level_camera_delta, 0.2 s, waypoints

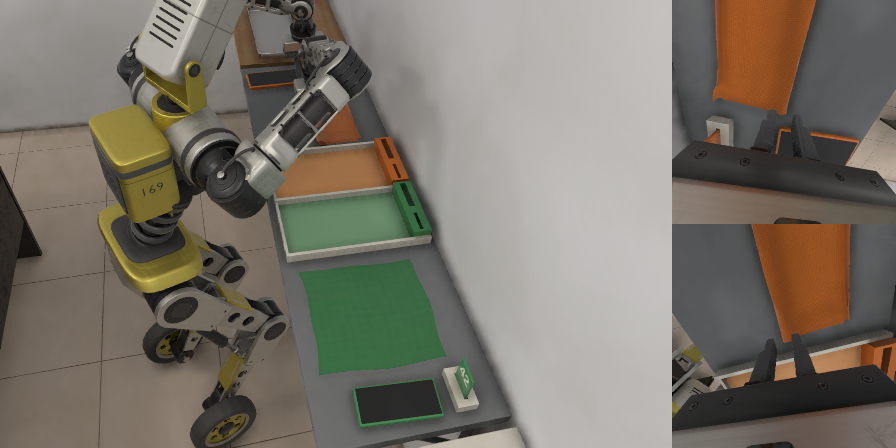R 7 931 1230, 6 100 1, 98 -6 19, 22. L -36 931 1441, 5 100 1, -98 5 -19, 22. Base. Camera 1845, 4 73 68, 100 -6 0

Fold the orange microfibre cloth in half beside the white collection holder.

R502527500500500500500 L503526495500500500500 B500500500
